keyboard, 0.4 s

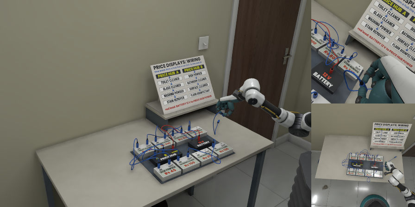R 367 719 1405, -15 99 -6, -67 -6 74, 2, tips 18 34 106, 18 57 108, 6 45 62, -10 43 56, -22 42 51. Base. Camera 899, 1 42 91, 100 -2 0

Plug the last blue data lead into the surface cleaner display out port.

> d11 f5 s28 k6 e14 j3 x2 thumb 0 -1 0 index -1 0 1
